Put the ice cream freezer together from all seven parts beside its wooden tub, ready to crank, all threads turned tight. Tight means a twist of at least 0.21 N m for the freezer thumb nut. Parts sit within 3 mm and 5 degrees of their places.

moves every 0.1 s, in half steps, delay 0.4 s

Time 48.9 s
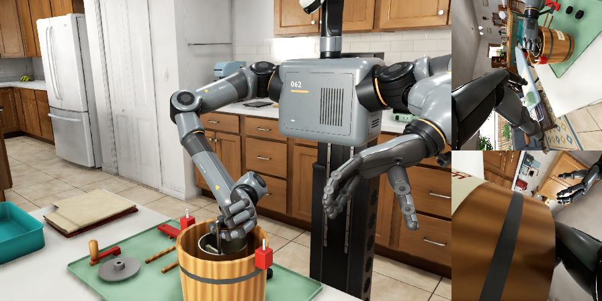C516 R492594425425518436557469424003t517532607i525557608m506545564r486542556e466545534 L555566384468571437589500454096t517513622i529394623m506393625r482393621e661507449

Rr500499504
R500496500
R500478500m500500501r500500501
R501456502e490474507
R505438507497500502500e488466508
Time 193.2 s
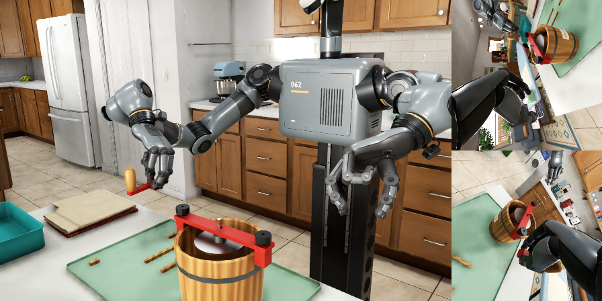C516 R454577461482597482572501431012t516532623i525560625m506560624r486543556e472573552 L552564389471571436591500459039t516481624i526425625m506425624r487460567e665542448

R588500427
R581500435500502500500
R558506453
R534514475
R513510491497500499500
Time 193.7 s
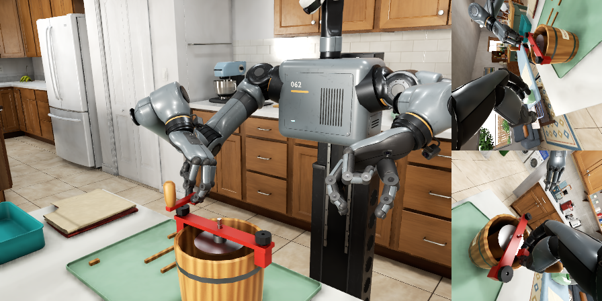C516 R482577437482597482572500430012t516532623i525560625m506560624r486543556e479574537 L551564389471571436591500459039t516481624i526425625m506425624r487460567e665542448

hold
hold
hold
Rt506528489i499483493
hold
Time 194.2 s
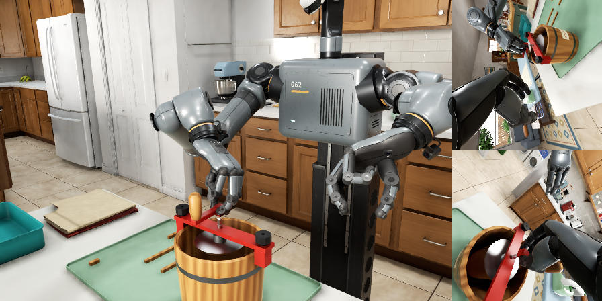C516 R494580428482597482571500430012t516532623i525560625m506560624r486543556e484572528 L552564389471571436591500459039t516481624i526425625m506425624r487460567e665542448

hold
hold
hold
R501502502497502502500
R499504503492506506500
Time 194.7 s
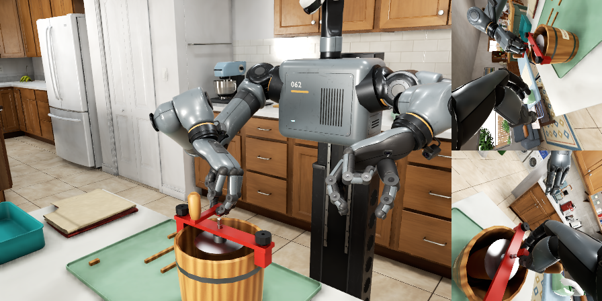C516 R494579428482597482571500430012t517532623i525560625m506560624r486543556e484572529 L552564389471571436591500459039t516481624i526425625m506425624r487460567e665542448

R499504506487510506500
R502504506487510506500
R502506506491508504500
hold
R500506500
R502506499
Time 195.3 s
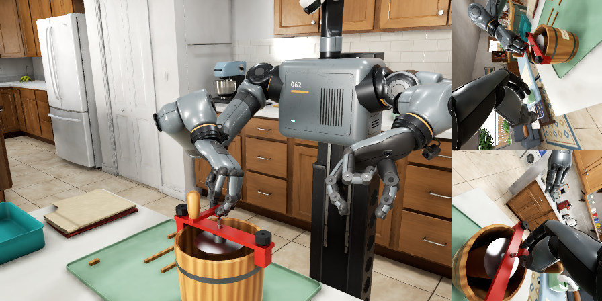C516 R493580429478595477568498427012t517532624i525560625m506559624r486543556e484575532 L552564389471571436591500459039t516481624i526425625m506425624r487460567e665542448

R500508500
R500508500
R501508502
R501508502
R500508500
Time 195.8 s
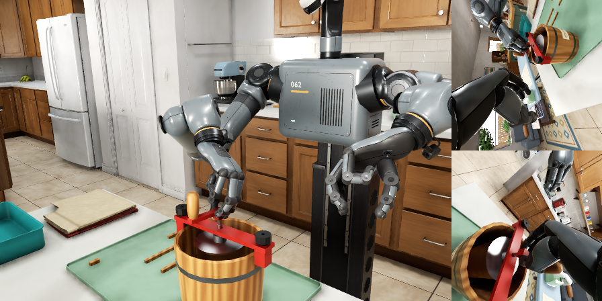C516 R494582429476594474565496424012t517532624i525560625m506559624r486543556e485578535 L551564389471571436591500459039t516481624i526425625m506425624r487460567e665542448

R500508500
R501508502
R501510502
R498508501
R500498500
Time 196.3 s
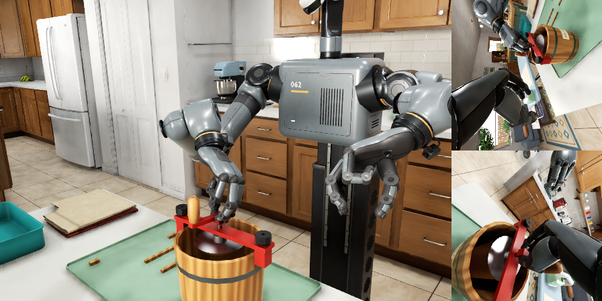C516 R494584429476594474565496424012t517532624i525560625m506559624r486543556e485579535 L551564389471571436591500459039t516481624i526425625m506425624r487460567e665542448

hold
hold
Rt504528489
hold
R498500501
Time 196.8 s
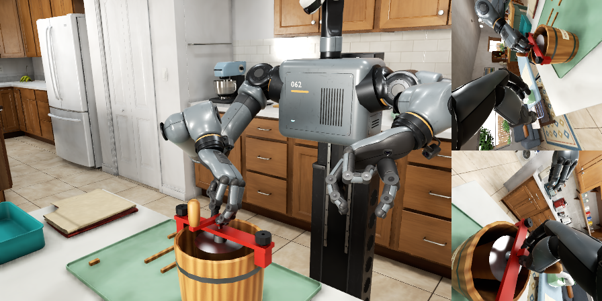C516 R494586429476593474565496424012t517532623i525560625m506559624r486543556e486579536 L552564389471571436591500459039t516481624i526425625m506425624r487460567e665542448

Rt503521493i499487495m500491496
Rt501507498i500496499m500497499
Rt500499500i500501500m500501500
Rt500499500i500501500
Rt500499500i500502500m500501500
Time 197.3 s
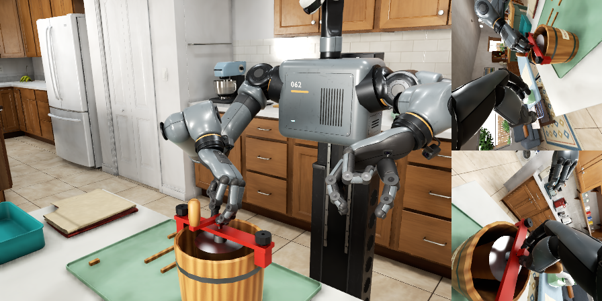C516 R494586429476594474565496424012t517532623i525560625m506559624r486543556e486579536 L552564389471571436591500459039t516481624i526425625m506425624r487460567e665542448

Rt501498500i500502500m500502500
Rt501495500i501506500m500506500r500499502
Rt500490500i501511500m500512500r500499505
Rr500497506
Rt500495500r500498506
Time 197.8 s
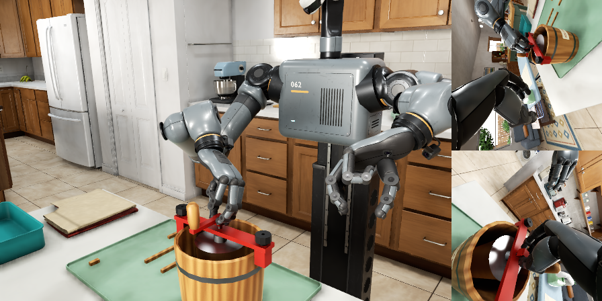C516 R494586429476594474565496424017t516529624i525562625m506562625r486543556e486579536 L552564389471571436591500459039t516481624i526425625m506425624r487460567e665542448

Rr500499505
Rr500501504
hold
hold
Rr500500501
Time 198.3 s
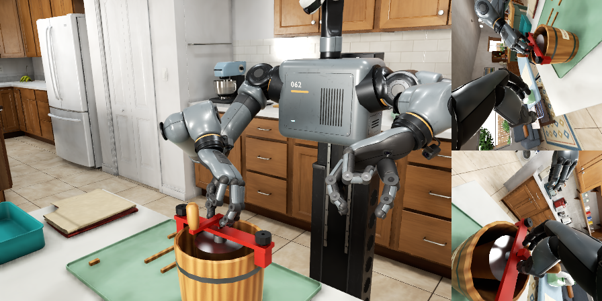C516 R494586429476593474565496424038t517520624i526573625m506574625r487540563e486579536 L552564389471571436591500459039t516481624i526425625m506425624r487460567e665542448

hold
R500494500
R499468503
R493442512498498504500t500498500i500502500m500502500
R477436547489492512500t500493500i501508500m500507500
R457446585482486520500t500487500i501513500m500513500
R445456611477482523500t500487500i501513500m500512500
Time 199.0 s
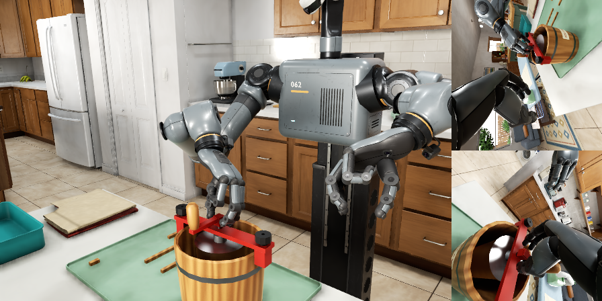C516 R494585429476593474565496424038t517519624i526573625m506574625r487540567e485579535 L552564389471571436591500459039t516481624i526425625m506425624r487460567e665542448

R440462618475480527500e481526610
R441466616476480526500e494524611
R446470605478482525500e501518604
R457476583483486521500e505512581
R471484556490490514500e507506553
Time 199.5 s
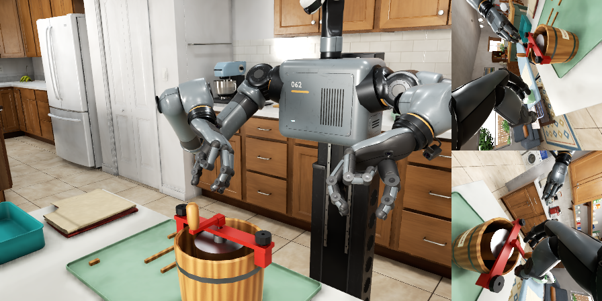C516 R485570445467586460573496431061t517508624i527586625m506586625r487540567e478579548 L552564389471571436591500459039t516481624i526425625m506425624r487460567e665542448

R483492529495494506500
hold
hold
hold
hold
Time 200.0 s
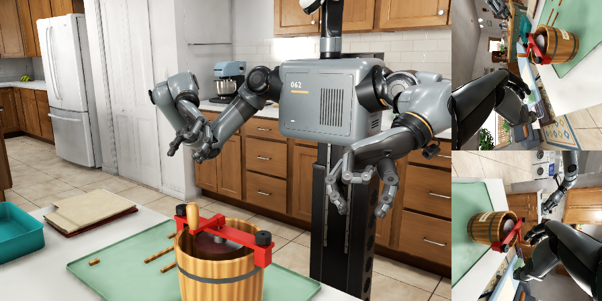C516 R472562469459569440583500444068t517504624i527589625m506588625r487540567e479584573 L551564389471571436591500459039t516481624i526425625m506425624r487460567e665542448

hold
hold
hold
hold
hold
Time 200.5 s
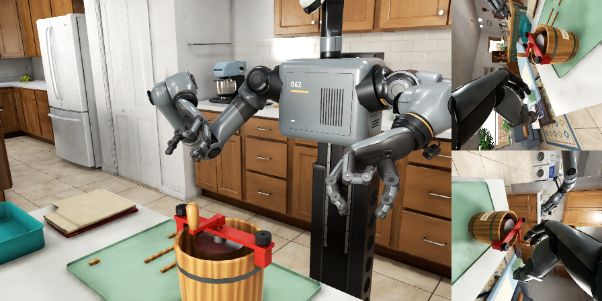C516 R472562470459568439583500445068t517504624i527589625m506588625r487540567e479584574 L552564389471571436591500459039t516481624i526425625m506425624r487460567e665542448

hold
hold
hold
hold
hold
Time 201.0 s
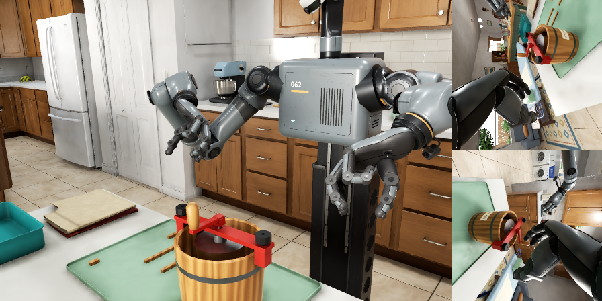C516 R472562470459568439583500445068t517504624i527589625m506588625r487540567e479584574 L552564389471571436591500459039t516481624i526425625m506425624r487460567e665542448

hold
